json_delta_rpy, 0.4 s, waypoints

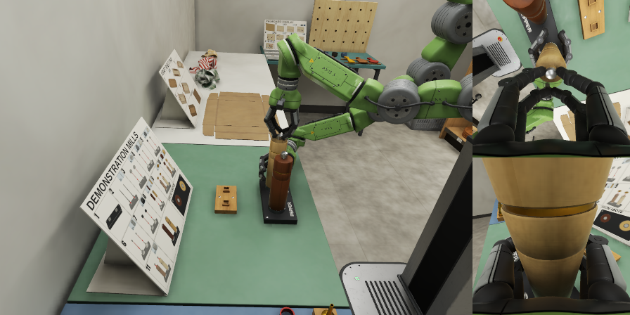R 631 -17 900, 48 87 -11, 88 -48 0, 24, tips 18 -20 146, 18 20 147, -18 20 147, -18 -20 147. L 604 -75 1025, 0 -1 -100, 93 -37 1, 14, tips 19 14 147, 18 -15 147, -18 -7 143, -18 6 143. Base. Camera 787 821 1480, -4 -85 -52, -100 2 5

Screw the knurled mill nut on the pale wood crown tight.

{"right": {"position": {"x": 0.0, "y": 0.1, "z": 0.0}, "thumb": {"thumb_x": 0.0, "thumb_y": -0.2, "thumb_z": 0.0}, "index": {"index_x": 0.0, "index_y": 0.4, "index_z": 0.1}, "middle": {"middle_x": 0.0, "middle_y": 0.3, "middle_z": 0.2}, "ring": {"ring_x": 0.0, "ring_y": -0.4, "ring_z": 0.1}}, "left": {"position": {"x": -10.4, "y": 13.0, "z": -0.4}, "rotation": {"roll": 0.5, "pitch": 0.1, "yaw": -56.3}, "grip": 0.00, "thumb": {"thumb_x": -0.2, "thumb_y": -10.0, "thumb_z": -3.9}, "index": {"index_x": 0.0, "index_y": 14.8, "index_z": -5.9}, "middle": {"middle_x": 0.0, "middle_y": 4.5, "middle_z": -1.8}, "ring": {"ring_x": 0.0, "ring_y": -3.7, "ring_z": -1.9}}}
